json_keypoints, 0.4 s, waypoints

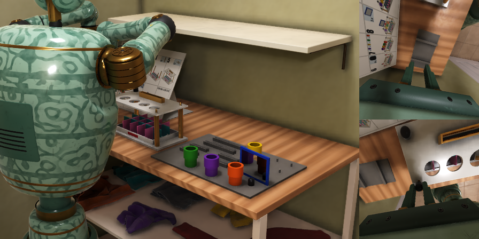R 452 90 175, 0 0 -100, -32 -95 0, 19. L 589 288 227, -1 0 -100, -95 32 1, 27. Base. Camera -1055 -1008 685, 83 44 -33, 47 -88 -1
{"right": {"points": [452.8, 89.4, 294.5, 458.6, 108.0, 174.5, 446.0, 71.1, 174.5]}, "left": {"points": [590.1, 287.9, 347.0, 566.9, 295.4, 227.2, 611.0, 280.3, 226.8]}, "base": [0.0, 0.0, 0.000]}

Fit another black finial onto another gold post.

{"right": {"points": [452.8, 89.9, 283.0, 455.6, 99.6, 163.0, 449.1, 80.6, 163.0]}, "left": {"points": [590.1, 287.7, 347.1, 566.9, 295.3, 227.3, 611.0, 280.2, 226.9]}, "base": [-0.1, -0.1, 0.000]}
